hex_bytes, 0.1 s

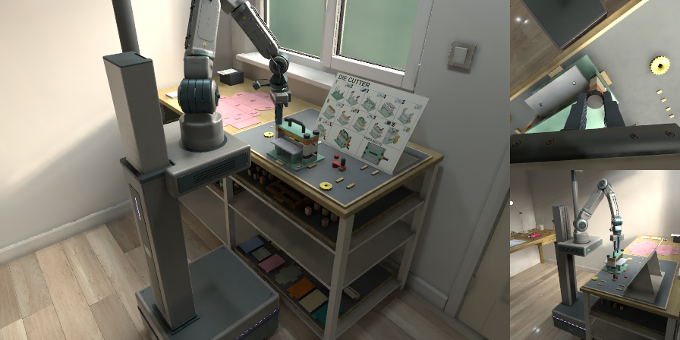R 84 581 1329, 0 100 -1, -15 1 99, 23. Base. Camera 738, -1 52 85, 100 2 0

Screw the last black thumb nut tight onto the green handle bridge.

800800800800800800FFF800800800
